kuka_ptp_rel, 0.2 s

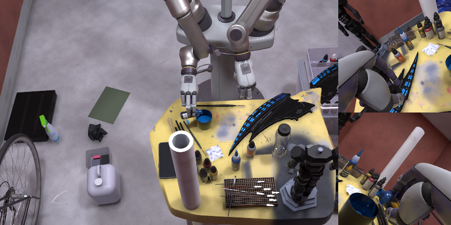R joints -24 47 122 24 -65 -26, 603 -69 98, 64 7 -77, 76 9 64, 23, tips 16 30 136, 24 70 138, 6 70 138, -11 28 71. L joints -24 28 125 -88 43 118, 522 123 141, 1 0 -100, -91 -41 -1, 16, tips 17 -35 136, 24 -66 137, 6 -68 137, -11 -28 70. Camera 1478 159 1423, -53 -20 -82, -19 98 -11

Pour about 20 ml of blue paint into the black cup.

R: PTP_REL {A1 1.75, A2 -0.91, A3 0.75, A4 -3.25, A5 1.59, A6 8.09}
R: GRIP(8.5)
L: GRIP(0.4)
